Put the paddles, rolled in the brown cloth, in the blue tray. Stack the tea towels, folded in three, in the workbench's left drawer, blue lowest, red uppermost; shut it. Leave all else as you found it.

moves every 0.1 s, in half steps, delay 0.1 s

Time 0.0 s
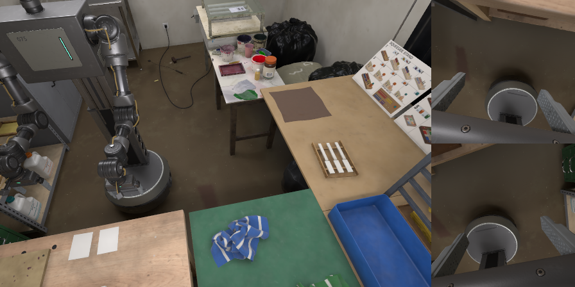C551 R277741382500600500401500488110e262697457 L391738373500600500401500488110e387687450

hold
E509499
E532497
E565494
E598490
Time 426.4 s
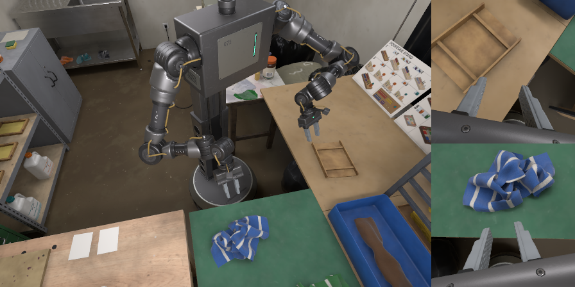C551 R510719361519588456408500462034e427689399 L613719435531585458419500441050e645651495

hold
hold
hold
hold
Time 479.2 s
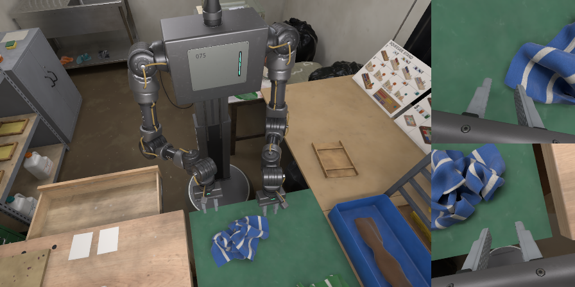C551 R486731348506594466402500482037e423698412 L548743347505597475402500481035e562697436

L497508497
hold
hold
hold
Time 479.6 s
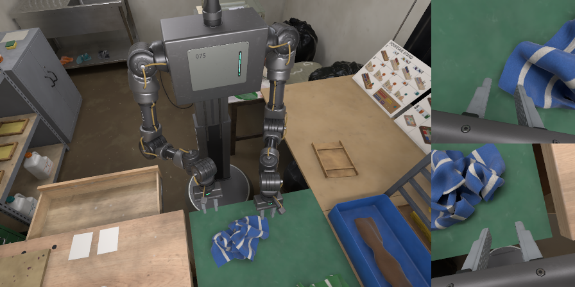C551 R486731348506594466402500482037e423698412 L547745346505597476402500482035e561697435

hold
L499516496
L497530493
L496536491
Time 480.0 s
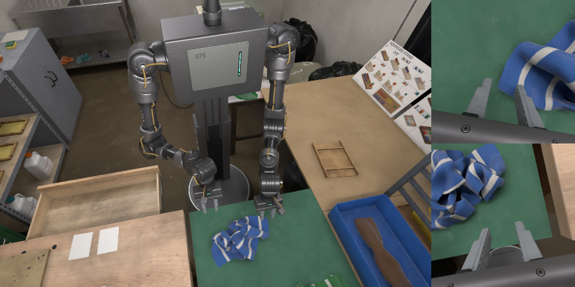C551 R486731348506594466402500482037e423698412 L547747346505597476402500482035e561697435

L496534491
L497524495
L498512498
L500510500
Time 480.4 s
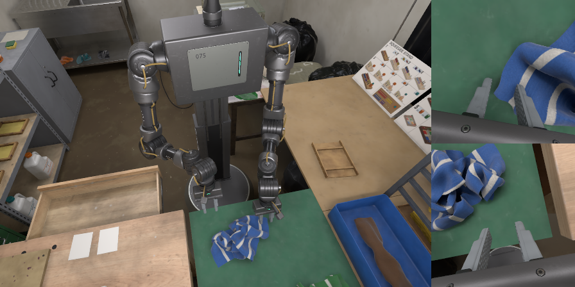C551 R486731348506594466402500482037e423698412 L546753344505597476402500482035e559697434

L498514500500500500495
L496514499
L498514500502500498494
L496514499
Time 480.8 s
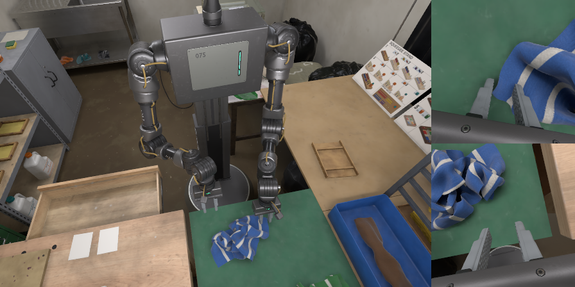C551 R486731349506594466402500482037e423698412 L545753344504597475402499482026e558696433

L496514499500500498491
L494514499500500500500
L498514502502498500494
L494514501
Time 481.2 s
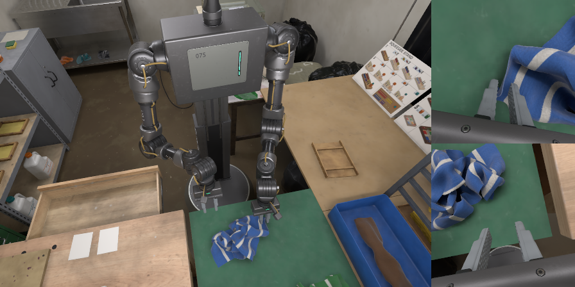C551 R486731349506594466402500482037e423698412 L544753344504597475402499482014e558696433

L494514499500500498493
L492514498500500498494
L494514501
L494514501
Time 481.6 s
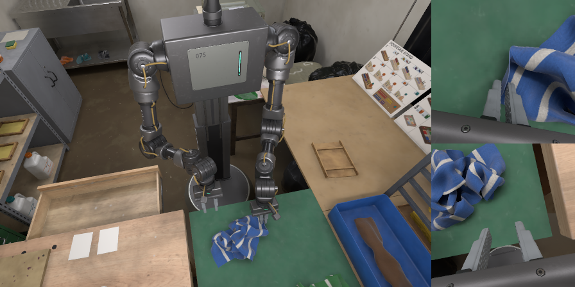C551 R486731349506594466402500482037e423698412 L543753344505597475402500481008e558696432

hold
hold
L498502502
L502490500
L508482502
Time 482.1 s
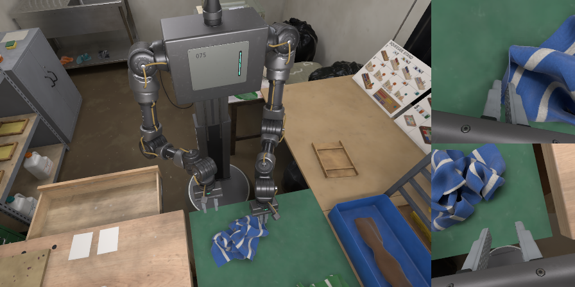C551 R486731349506594466402500482037e423698412 L543753344505597476402501481006e558696432

L510474502500500502495
L505482503
hold
L500500500
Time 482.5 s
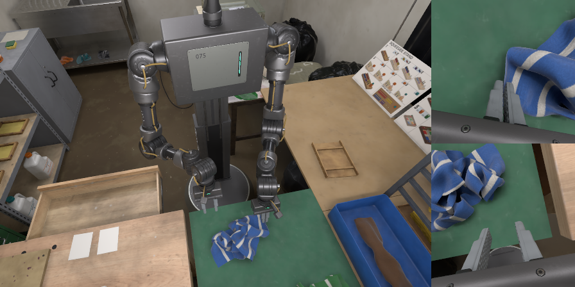C551 R486731349506594466402500482037e423698412 L544749344504597476402500482002e559696433

hold
hold
hold
hold
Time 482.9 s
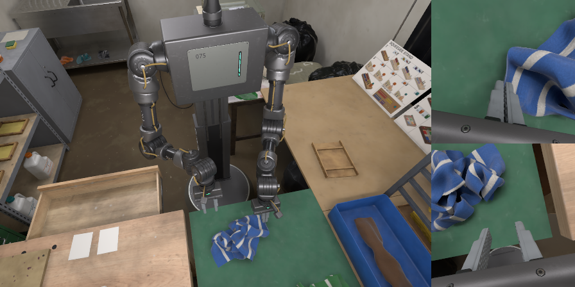C551 R486731348506594466402500482037e423698412 L544749344504597476402500481002e559696433

L511498505
L521498507
L525498510
L525496510
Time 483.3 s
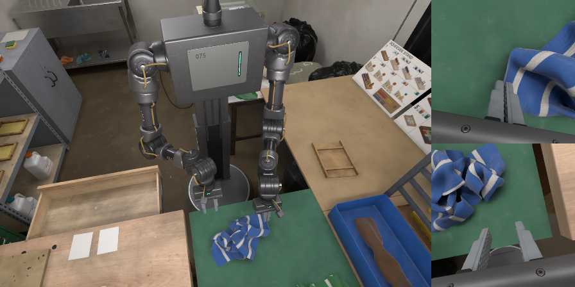C551 R486731348506594466402500482037e423698412 L547748345504597476402500481002e560697435

L532496511
L538498513
L541500511
L541500511
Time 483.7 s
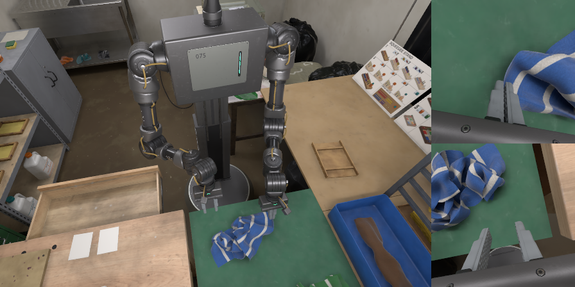C551 R486731348506594466402500482037e423698412 L554748347504597476402500481002e562698438

L541500511
L542500513500500498500
L543500512
L543500512
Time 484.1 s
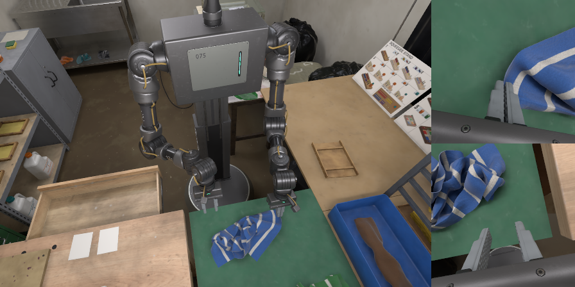C551 R486731348506594466402500482037e423698412 L563748350505597476402500482002e563699441

L541500511
L540500513
L540498513
L543498512
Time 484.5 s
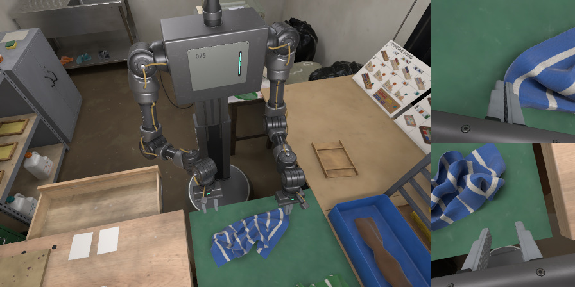C551 R486731348506594466402500482037e423698412 L572748352505597476402500481002e563699443

L543500512
L539500511
L523500507
hold
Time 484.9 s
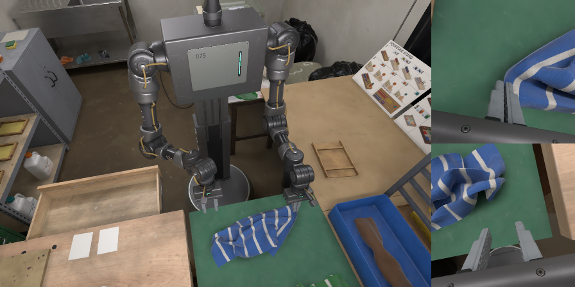C551 R486731348506594466402500482037e423698412 L580747355505597476402500482002e563700444

hold
hold
hold
L517500508
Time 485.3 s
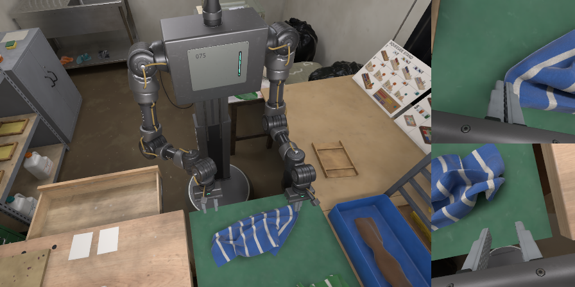C551 R486731348506594466402500482037e423698412 L581747355505597476402500482002e564700444

L532500513
L535500516
L535500516
L537502517
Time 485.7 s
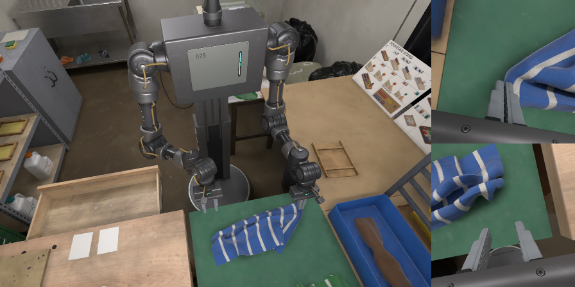C551 R486731348506594466402500482037e423698412 L587747358505597476402500482002e563700445

L535502516
L535502516
L533500516
L520500511
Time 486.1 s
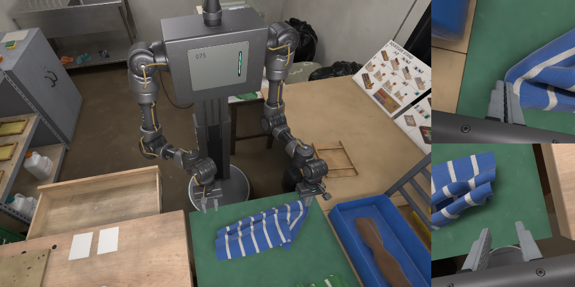C551 R486731348506594466402500482037e423698412 L595748361505597476402500481002e563700446

hold
L500500500
hold
R502502498498500500500
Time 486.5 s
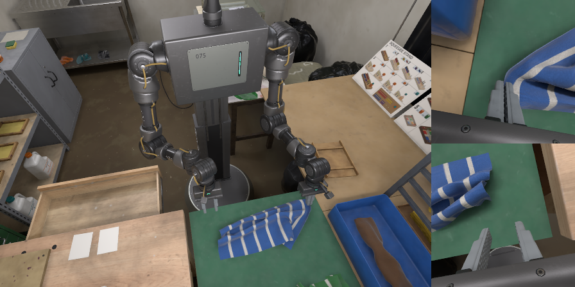C551 R486731348506594466402500482037e423698412 L596748362505597476402500482002e563700446

R512514492492502498500
R520526486488504499500
R522532482484506498500
R523534480484506497500
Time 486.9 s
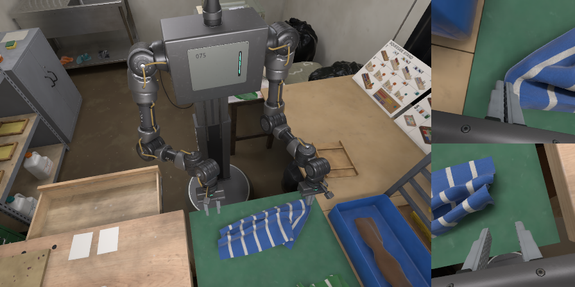C551 R489735346506592460401499484037e421697409 L597748362505597476402500482002e563700446

R523534480484506497500
R524532483484506497500
R524532483484506498500
R522530484484506498500
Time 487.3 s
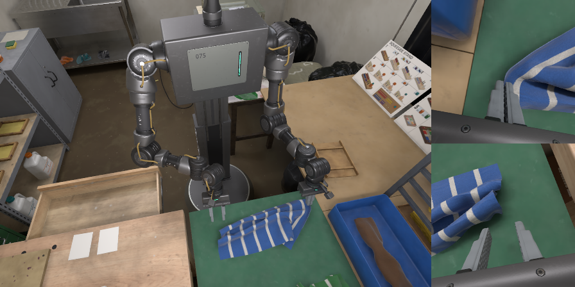C551 R495743342505585447401499490037e420692395 L596748362505597476402500481002e563700446

R512518490490504498500
hold
hold
hold
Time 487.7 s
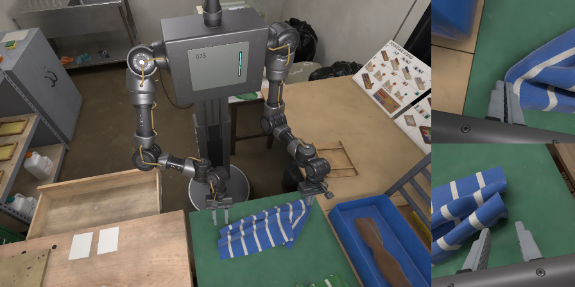C551 R497746340505583444400500492037e422690392 L597748362505597476402500482002e563700446

R500500500
hold
R501504494502492500500
R503508484504482501500
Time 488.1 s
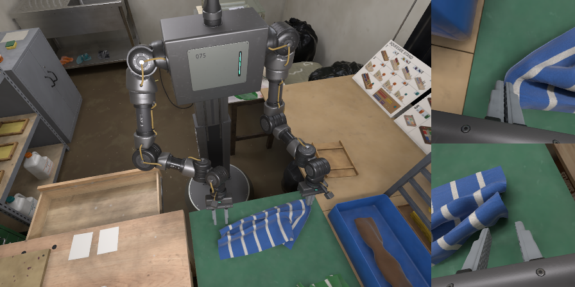C551 R497746340506583444401500489037e421691394 L597748362505597476402500482002e563700446

R503512478506474501500
R501514478506470501500
R500514482504478501500
R501514486502490498500
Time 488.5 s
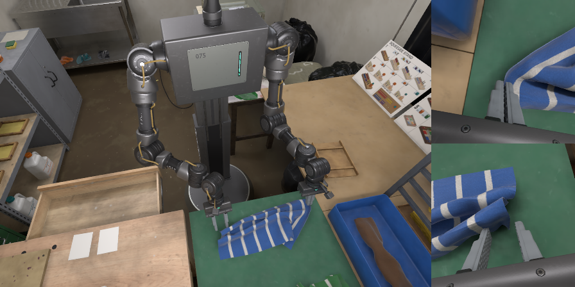C551 R497749335515585450404499471037e422695401 L596748362505597476402500482002e563700446

R505512489
R504514493
R502512492
R502512492
